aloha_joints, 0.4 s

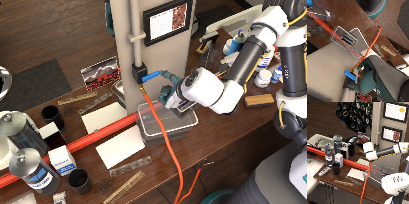R joints 9 144 129 105 -82 -61, 303 -481 359, 8 -96 -27, -1 27 -96, 28, tips 15 17 124, 15 76 126, 6 43 75, -10 40 66, -22 39 60. Torso joints 462. Camera 595 -55 1005, -29 -48 -83, -86 51 0
[0.153, 2.516, 2.259, 1.839, -1.432, -1.062, 0.29, 0.015, 0.017, 0.124, 0.015, 0.076, 0.126, 0.006, 0.043, 0.075, -0.010, 0.040, 0.066, -0.022, 0.039, 0.060, 0.462]

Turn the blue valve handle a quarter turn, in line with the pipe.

[0.151, 2.511, 2.257, 1.859, -1.469, -1.033, 0.29, 0.015, 0.017, 0.125, 0.015, 0.076, 0.126, 0.007, 0.044, 0.074, -0.010, 0.040, 0.066, -0.021, 0.039, 0.059, 0.462]
